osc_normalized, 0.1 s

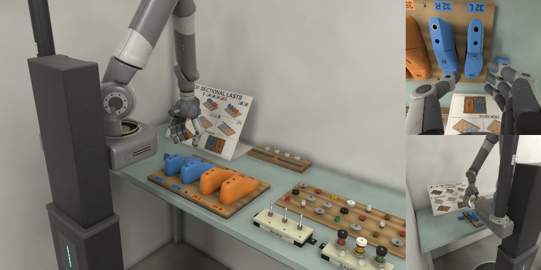R 417 41 137, 1 0 -100, 1 100 0, 55, tips 0 -40 175, 30 38 178, 0 38 178, -30 38 178. Base. Camera -545 -892 709, 69 61 -38, 66 -75 1

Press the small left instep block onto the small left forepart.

[0.006, 0.156, -0.021, -0.011, 0.013, -0.016, 0.28, 0.000, 0.000, 0.000, 0.000, 0.000, 0.000, 0.000, 0.000, 0.000, 0.000, 0.000, 0.000, 0.000, 0.000, 0.000]
